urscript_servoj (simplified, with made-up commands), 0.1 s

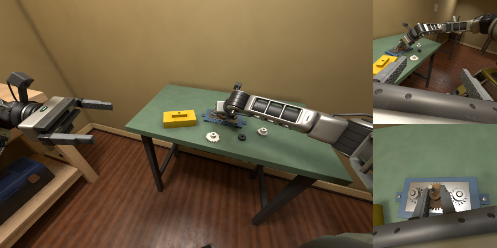R joints 57 56 -65 98 -150 68 69, 582 -352 46, 67 -27 -70, -37 -93 0, 21. L joints 41 36 -22 92 -54 86 -64, 429 110 215, -21 -97 -15, -97 22 -5, 110. Torso joints 342. Camera 121 -24 424, 73 -21 -65, -28 -96 0
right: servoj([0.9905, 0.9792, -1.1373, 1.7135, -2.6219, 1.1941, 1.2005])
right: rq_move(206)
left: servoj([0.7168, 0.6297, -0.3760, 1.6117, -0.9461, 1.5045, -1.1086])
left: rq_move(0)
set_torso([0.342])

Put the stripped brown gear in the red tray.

right: servoj([1.0016, 0.9828, -1.1310, 1.7225, -2.6100, 1.2087, 1.1918])
right: rq_move(255)
